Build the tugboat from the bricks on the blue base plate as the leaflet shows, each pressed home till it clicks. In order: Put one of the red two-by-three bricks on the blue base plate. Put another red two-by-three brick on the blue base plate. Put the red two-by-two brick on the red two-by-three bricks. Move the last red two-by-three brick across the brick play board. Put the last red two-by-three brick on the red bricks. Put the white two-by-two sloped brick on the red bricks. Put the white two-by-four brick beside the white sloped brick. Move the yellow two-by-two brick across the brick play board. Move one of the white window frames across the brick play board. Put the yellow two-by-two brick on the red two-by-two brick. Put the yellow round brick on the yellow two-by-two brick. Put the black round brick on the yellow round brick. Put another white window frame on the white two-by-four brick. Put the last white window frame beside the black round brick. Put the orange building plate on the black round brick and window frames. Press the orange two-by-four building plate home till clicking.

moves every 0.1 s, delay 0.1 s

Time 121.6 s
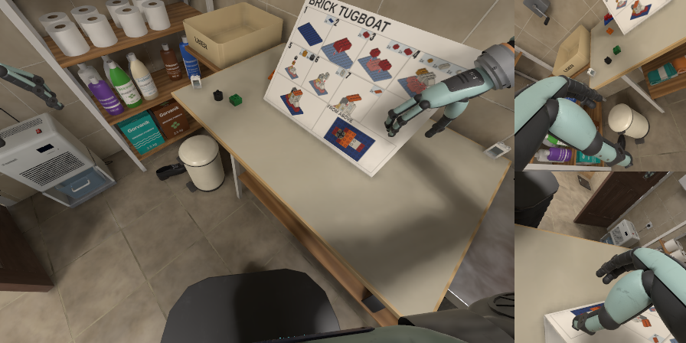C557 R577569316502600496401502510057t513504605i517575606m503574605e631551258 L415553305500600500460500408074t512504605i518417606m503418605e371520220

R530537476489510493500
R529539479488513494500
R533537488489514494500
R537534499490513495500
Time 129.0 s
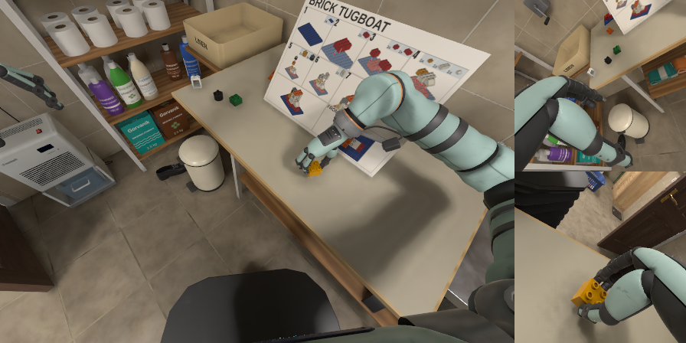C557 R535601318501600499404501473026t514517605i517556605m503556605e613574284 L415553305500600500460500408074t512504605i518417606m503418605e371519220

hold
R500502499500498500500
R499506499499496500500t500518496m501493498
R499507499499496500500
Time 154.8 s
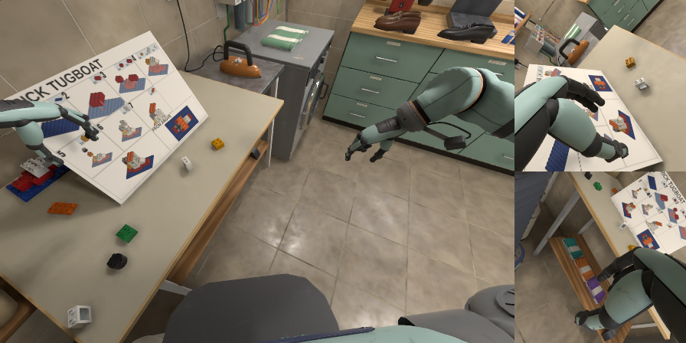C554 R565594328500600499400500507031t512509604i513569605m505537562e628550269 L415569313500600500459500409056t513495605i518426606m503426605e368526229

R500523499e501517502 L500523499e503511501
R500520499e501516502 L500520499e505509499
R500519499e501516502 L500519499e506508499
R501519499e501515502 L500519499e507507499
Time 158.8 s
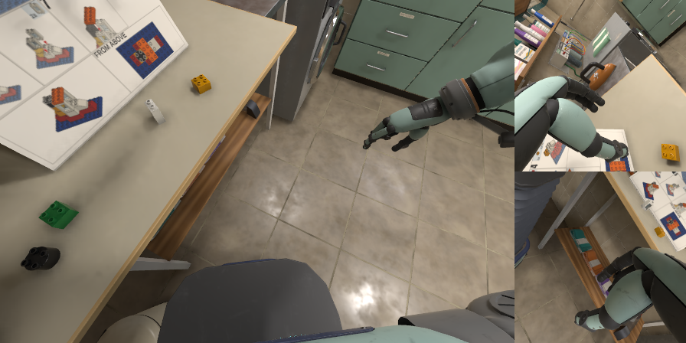C564 R567586307500600499400500508031t512509604i513569605m505537562e628522248 L475524340494599514484513402057t513495605i518426606m503426605e407511281

L494551520495472496500
L490552517495472495500
L488551515496473496500e511519512
L489551513497474496500
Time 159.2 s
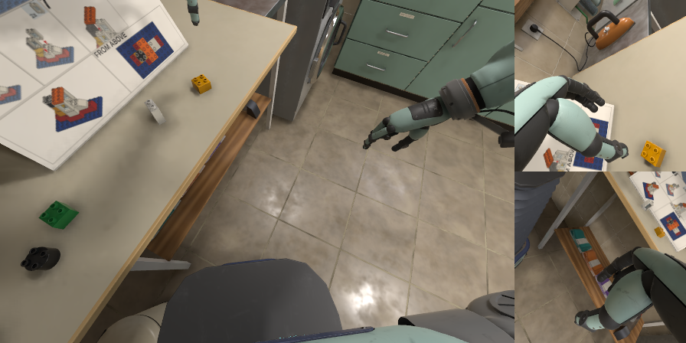C564 R567586306500600499400500508031t512509604i513569605m505537562e628522248 L473547349496600504527505404057t513495605i518426606m503426605e416514287

L490551506498477496500
L491546498498480497500
L495528487499485498500
L498508480500491499500
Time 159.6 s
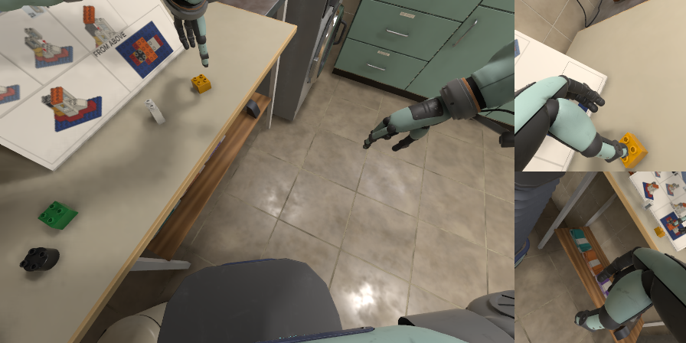C564 R567585306500600499400500508031t512509604i513569605m505537562e628522248 L470568350500600500557500418057t513495605i518426606m503426605e419521290

L499499484500496500500
hold
hold
hold
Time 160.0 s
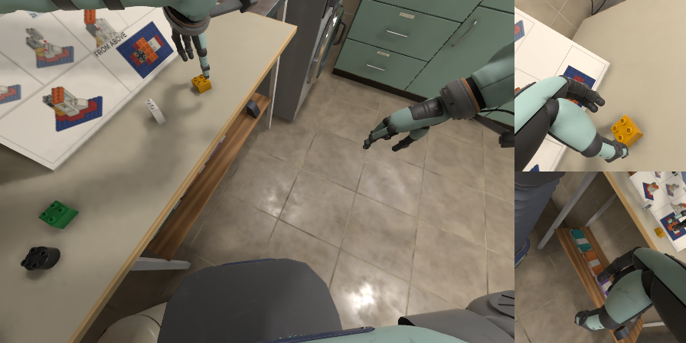C564 R567585306500600499400500508031t512509604i513569605m505537562e628522248 L470569345500600500562500422057t513495605i518426606m503426605e419519290

hold
hold
L499497498
hold
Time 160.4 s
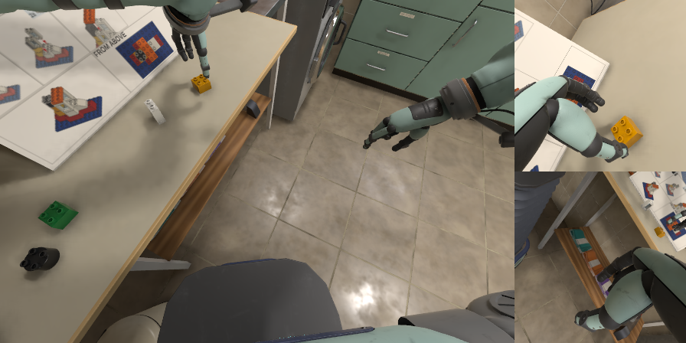C564 R567585306500600499400500508031t512509604i513569605m505537562e628522248 L470569345500600500562500421057t513495605i518426606m503426605e419519290

hold
hold
L499505499500499500500t500498499i500503499m500505500
L499511498
L499515498500499500500t500497500i500504500m500505500
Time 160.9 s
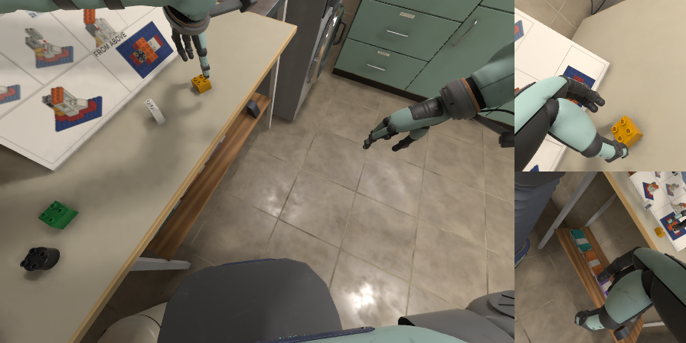C564 R567585306500600499400500508031t512509604i513569605m505537562e628522248 L470570345500600500562500422055t513495605i518427606m503427605e419519290

R500498498 L499516499t500495500i500506500m500505500
L499514499t500495500m500505500
L499511498t500495500i500505500m500505500
L499506498t500496500i500505500m500505500
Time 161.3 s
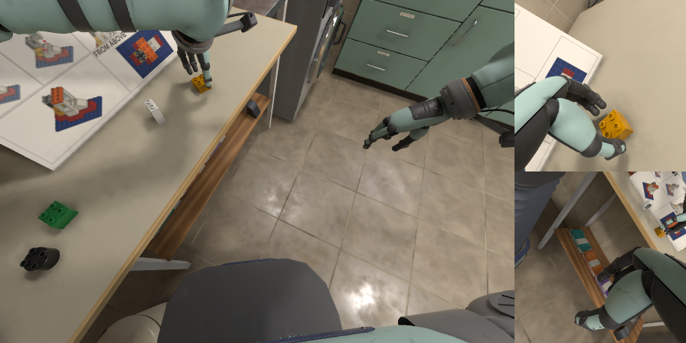C564 R567585306500600499400500508031t512509604i513569605m505537562e628522248 L470577345500600500563500422044t513490604i518433605m503433605e419523291

Lt500496500i500505500m500505500
Lt500496500i500505500m500505500
Lt500496500i500504500m500505500
Lt500496500i500504500m500505500
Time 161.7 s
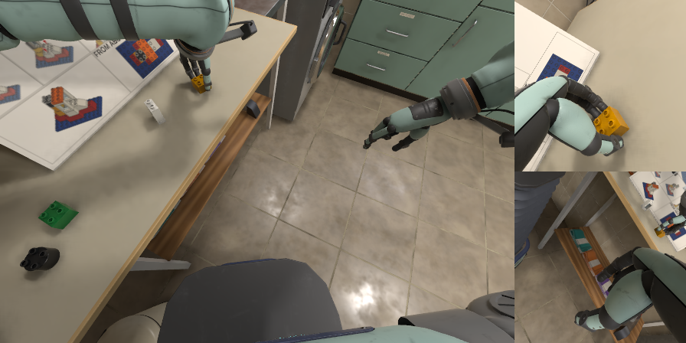C564 R567585306500600499400500508031t512509604i513569605m505537562e628522248 L470579345500600500563500422035t513486604i518438605m504439605e419524291

Lt500496500i500504500m500505500
L499497499t500501500i500505500m500500499
L499488499t500496499i500502499m500501499
L497477497500501501500t500488498i500504499m500503499
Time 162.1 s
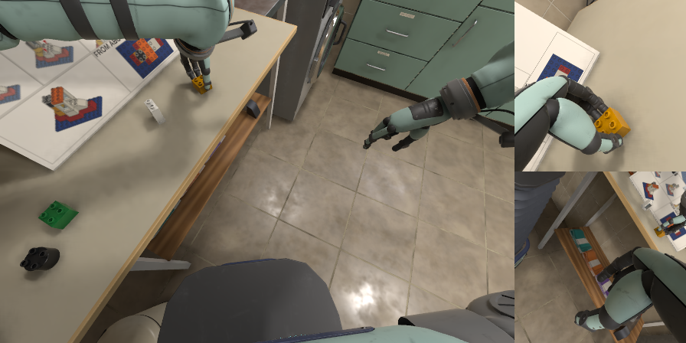C564 R567585306500600499400500508031t512509604i513569605m505537562e628522248 L470579345500600500563500422029t513484605i518443605m503443606e419524291

L492465493499502503500t501481496i500507498m500505499
L486456489499503505500i500509497m500506498
L479455483499504505500i499511497m500508498e485477485
L475458478499504505500e479480482
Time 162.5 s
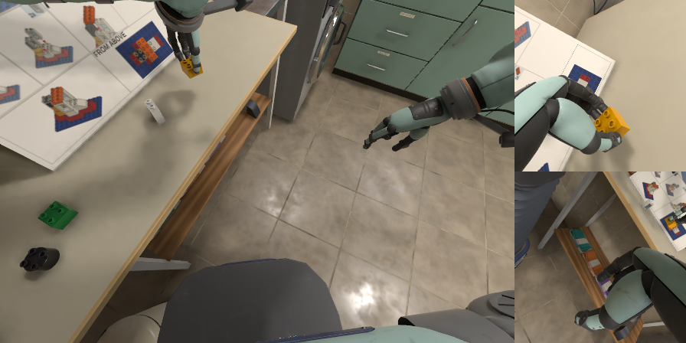C564 R567585306500600499400500508031t512509604i513569605m505537562e628522248 L466565343496600499561502421027t513482604i518442605m503442605e417515287

L472460475500502504500
L471462474501501503500t501483496
L471462473502500503500
L471462472503499502500
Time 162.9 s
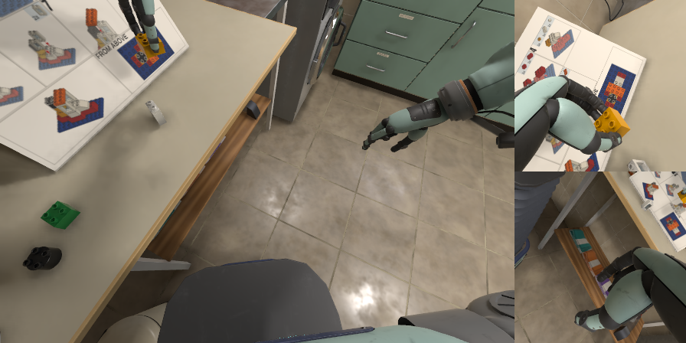C564 R567586307500600499400500508031t512509604i513569605m505537562e628523249 L455548333490600500557506418027t513482604i517443605m503443606e406506278

L471463471504498500500
L470463471505496499500
L469463471504495499500
L468464472504494499500
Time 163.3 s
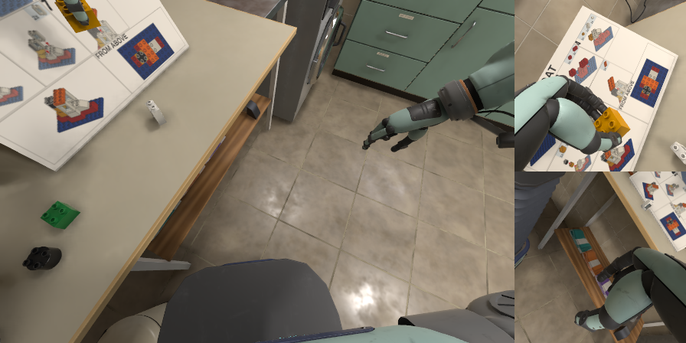C564 R567586307500600499400500508031t512509604i513569605m505537562e628523249 L442532322490599507560511420027t513482604i517443605m503443606e395498263

L466467473503493499500e482499469
L464469474502492499500
L461471476501492499500
L458473478501492499500
